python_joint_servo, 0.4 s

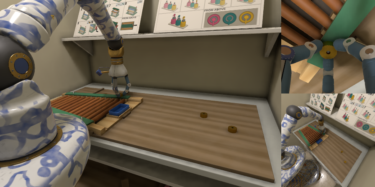R joints -9 49 2 82 -1 50 1, 597 97 856, -1 0 -100, 99 17 -1, 21, tips 0 -18 146, 16 8 147, -16 10 147. Torso joints 539. Base. Camera -132 -392 1147, 84 43 -32, 44 -90 -5
arm.servo_j([-0.156, 0.858, 0.030, 1.427, -0.021, 0.864, 0.020])
arm.gripper.move(0.021)
arm.move_thumb(0.000, -0.018, 0.146)
arm.move_index(0.016, 0.008, 0.147)
arm.move_middle(-0.016, 0.010, 0.147)
torso.move(0.539)
base.move(0.000, 0.000, 0.000)

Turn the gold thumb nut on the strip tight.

arm.servo_j([-0.304, 0.867, -0.201, 1.427, 0.205, 0.872, 0.849])
arm.gripper.move(0.006)
arm.move_thumb(0.000, -0.012, 0.144)
arm.move_index(0.006, 0.006, 0.142)
arm.move_middle(-0.008, 0.003, 0.143)
